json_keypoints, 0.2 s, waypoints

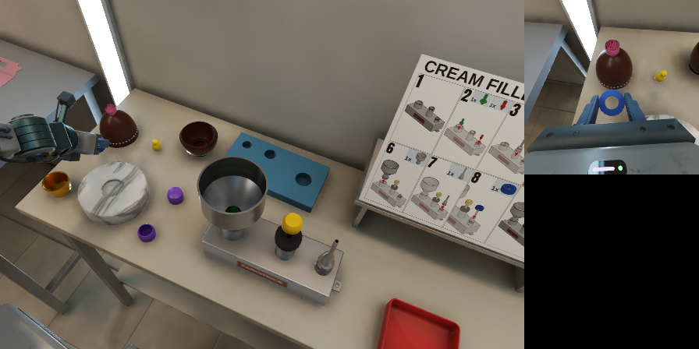R 530 384 72, 60 24 -77, 36 -93 -1, 46. Camera 219 -242 765, 53 26 -81, 51 -86 6
{"arm": {"points": [458.7, 355.5, 163.6, 518.4, 414.5, 71.8, 542.2, 353.4, 71.3]}}

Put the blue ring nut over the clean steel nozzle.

{"arm": {"points": [462.4, 269.6, 229.1, 520.8, 327.1, 137.2, 543.7, 276.4, 136.8]}}
